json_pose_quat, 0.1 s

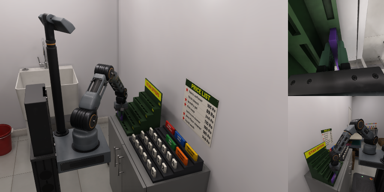R 383 381 61, 0 1 -100, -100 1 0, 11. Base. Camera -90 -1188 978, 35 84 -42, 93 -37 4
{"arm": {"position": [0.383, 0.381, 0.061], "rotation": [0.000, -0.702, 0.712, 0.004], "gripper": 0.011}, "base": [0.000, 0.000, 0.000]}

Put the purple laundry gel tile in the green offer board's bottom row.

{"arm": {"position": [0.383, 0.381, 0.060], "rotation": [-0.001, -0.702, 0.712, 0.003], "gripper": 0.025}, "base": [0.000, 0.000, 0.001]}
